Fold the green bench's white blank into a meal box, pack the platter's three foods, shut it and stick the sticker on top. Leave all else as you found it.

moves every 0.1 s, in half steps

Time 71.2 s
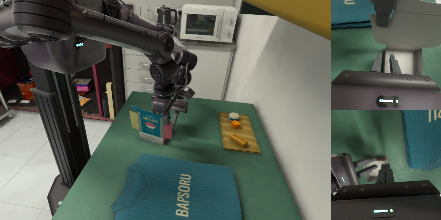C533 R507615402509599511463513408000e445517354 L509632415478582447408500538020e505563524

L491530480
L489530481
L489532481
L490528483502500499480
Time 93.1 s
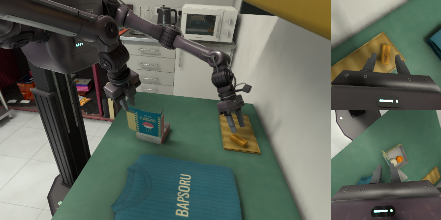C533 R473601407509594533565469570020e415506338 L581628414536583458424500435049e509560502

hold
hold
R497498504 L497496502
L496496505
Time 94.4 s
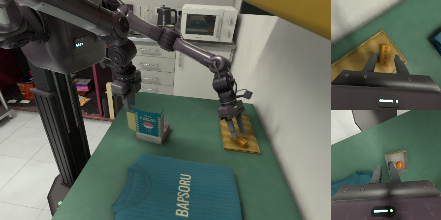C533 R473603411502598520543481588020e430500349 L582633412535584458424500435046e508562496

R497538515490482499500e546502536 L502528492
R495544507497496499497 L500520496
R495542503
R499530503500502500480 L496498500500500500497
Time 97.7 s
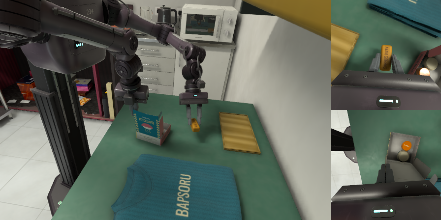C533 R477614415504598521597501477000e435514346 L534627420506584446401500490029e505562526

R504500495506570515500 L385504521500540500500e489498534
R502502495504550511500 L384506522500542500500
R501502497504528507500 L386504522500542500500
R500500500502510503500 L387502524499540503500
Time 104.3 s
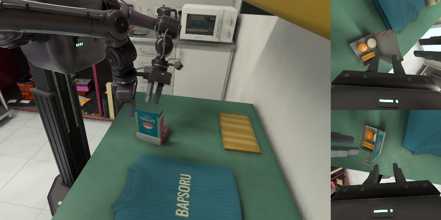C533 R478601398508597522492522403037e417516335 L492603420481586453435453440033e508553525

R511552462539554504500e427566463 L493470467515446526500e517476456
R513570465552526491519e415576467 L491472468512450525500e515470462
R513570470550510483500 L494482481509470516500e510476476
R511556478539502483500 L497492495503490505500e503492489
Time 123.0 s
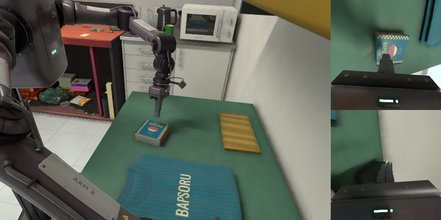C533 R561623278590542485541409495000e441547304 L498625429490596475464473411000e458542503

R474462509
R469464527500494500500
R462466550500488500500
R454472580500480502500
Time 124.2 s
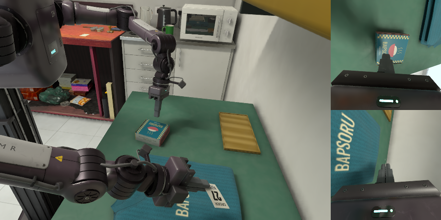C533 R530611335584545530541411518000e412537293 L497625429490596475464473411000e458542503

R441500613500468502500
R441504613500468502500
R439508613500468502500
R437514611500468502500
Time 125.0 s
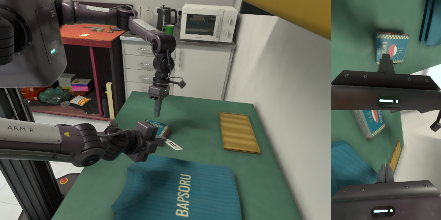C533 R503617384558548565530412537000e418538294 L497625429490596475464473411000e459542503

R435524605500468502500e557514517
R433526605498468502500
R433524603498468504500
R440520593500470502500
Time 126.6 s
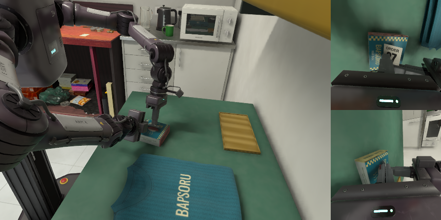C533 R487629422532550580518413546000e444549307 L495633423490596475464473411000e459546498

R502516510 L496518500
R498516500500500500510 L498516502
R496510496500500500508 L498508502
hold
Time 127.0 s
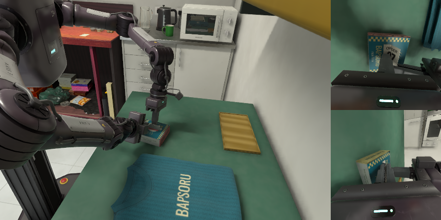C533 R487632422533550580518413546004e447550309 L495635423490596475464473411000e459548498

hold
hold
L498504502
R496498500
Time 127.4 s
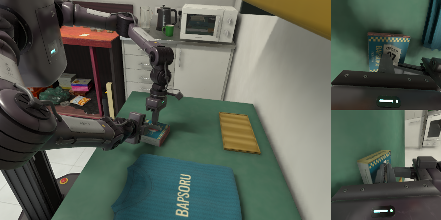C533 R487632422532550580519413547006e447550309 L495635423490596475464473411000e459548498

R491496486
R485492467500500500513
R484472447498500502500
R487452433494500502531
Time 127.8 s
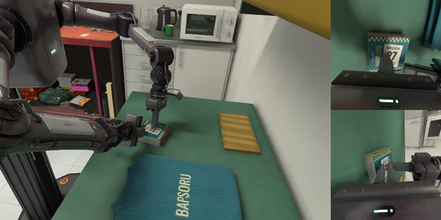C533 R485628413532551580519414548006e440547304 L495635423490596475464473411000e459548498

R489438425492500502500 L498496498
R491432424492500504540 L498488490
R493434430494500504537 L504488466498500500500
R493446444494500502500 L508494448
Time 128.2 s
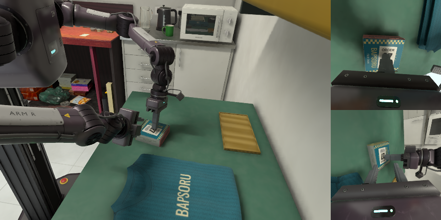C533 R483614397531556576521417552049e419538294 L496634418490596474464472411000e460547495

R495470468496498502500 L504506460
R498488492 L501512482
hold
hold
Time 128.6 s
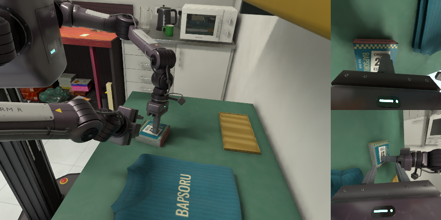C533 R483612394530557576521418553050e414537293 L496635414490596474464472411000e461548489

R498500502 L496496504e502492498
L488490507
L463490516
L445496524
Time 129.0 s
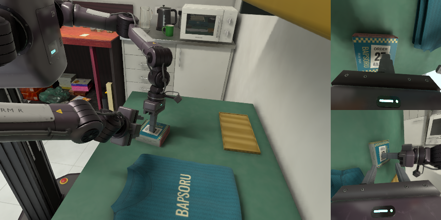C533 R483612394530557576521418553050e414537293 L493634415490596475464472411000e460547493

L455506518
L478512509
hold
L496502502
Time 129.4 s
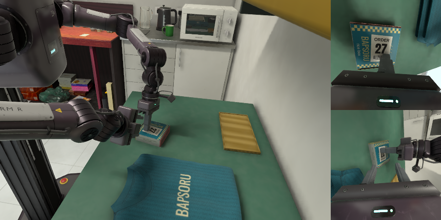C533 R483612394530557576521418553050e414537293 L487635418490596474464472411000e459549498

L496486502
R498498502 L498466504500500500510
L509448518498500502500
L520442537494500504524
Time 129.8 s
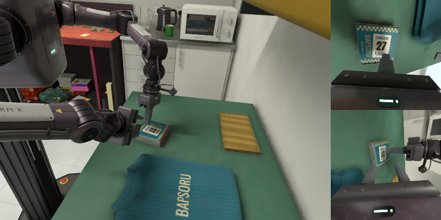C533 R483612394530557576521418553050e414537293 L489627420489596473465471411000e459546500

L530444553490500504500
L535450566490500504539e490466542
L539452568490500504500e486454537
L539450566488500503540e491456532
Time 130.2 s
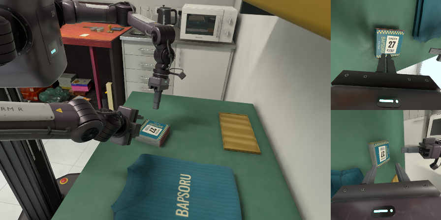C533 R483612394530557576521418553050e414537293 L497616434487593466466463414010e456538509

Re504500500 L533456558490500506540
L526464547492500504533e493472512
L513480529496500502500
hold
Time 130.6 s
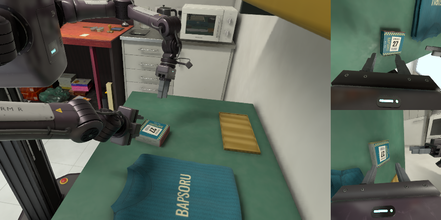C533 R483612394530557576521418553050e413537293 L502609442484591461467458416050e454532514

L496502502
hold
L498500502
hold
L492510490502500498460
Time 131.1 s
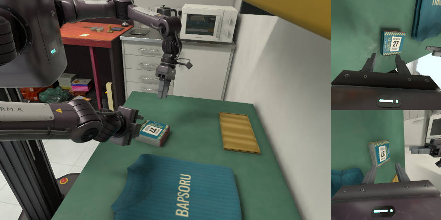C533 R483612394530557576521418553050e414537293 L502610442484591461467458416050e454532513

L484528465506500498460
L474544445508500496460
L471552433510500494500
L469556429512500495500
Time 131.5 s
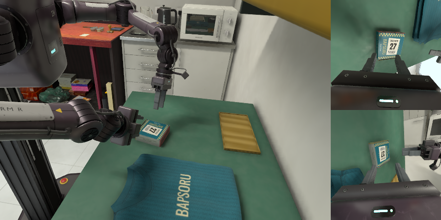C533 R483612394530557576521418553050e414537293 L498619431486593467466464413042e457537507

L469558429512500495460
L475556441510500494472
L482552461506500496500e510520452
L489542481
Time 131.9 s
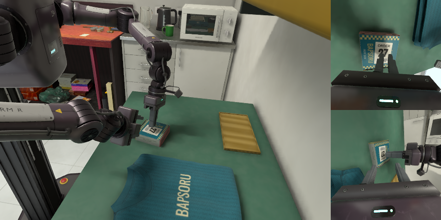C533 R483612394530557576521418553050e414537293 L493631418489596474464472411010e461542495

L494528496
L498516504
hold
hold
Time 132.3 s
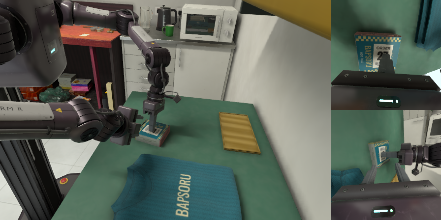C533 R483612394530557576521418553050e414537293 L493635417490596474464472411000e461544494

hold
L498492502
L498468504
L505444520498500500516
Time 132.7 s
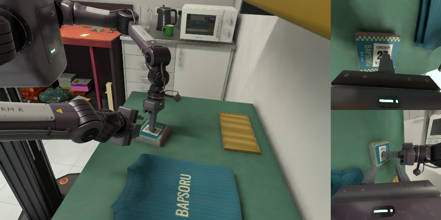C533 R483612394530557576521418553050e414537293 L493632417489596474464472411000e461543494

L516432549492500502500
L525430571488500505535
L528434583486500507500
L528440581486500505540e480470553
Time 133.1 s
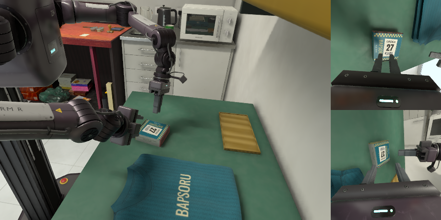C533 R483612394530557576521418553050e414537293 L498618431487593467466464413025e457537507

L527446573488500505500e484470539
L518460551492500504500
L505482522
hold
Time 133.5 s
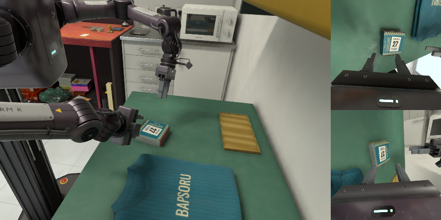C533 R483612394530557576521418553050e413538293 L502610442485591461467458416050e454533514

L498500500
hold
hold
hold
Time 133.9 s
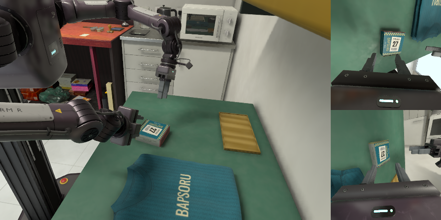C533 R483612394530557576521418553050e413538293 L503610442484591461467458416050e454532513

hold
hold
hold
hold
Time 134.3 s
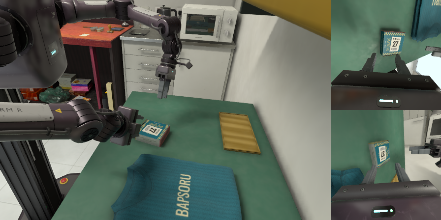C533 R483612394530557576521418553050e413538293 L503610442484591461467458416050e454532513

hold
hold
hold
hold
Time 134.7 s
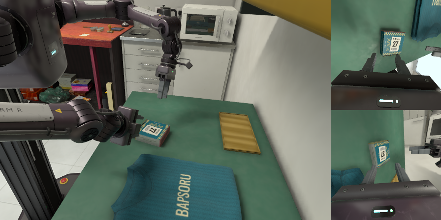C533 R483612394530557576521418553050e413538293 L503610442484591461467458416050e454532513

done
